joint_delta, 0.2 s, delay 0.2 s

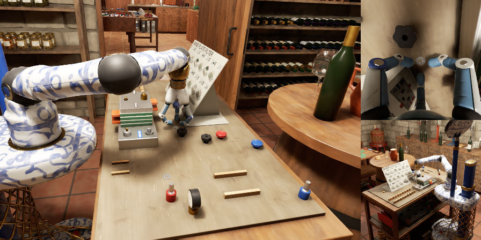R joints 42 75 87 101 -75 84 -76, 525 68 33, -1 0 -100, -70 71 1, 34, tips 0 -25 133, 21 13 133, -21 12 132. Torso joints 482. Base. Camera 332 -765 479, 22 87 -45, 97 -22 4

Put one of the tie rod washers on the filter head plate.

R499513477507483479504501t500500500i500500500m500500500
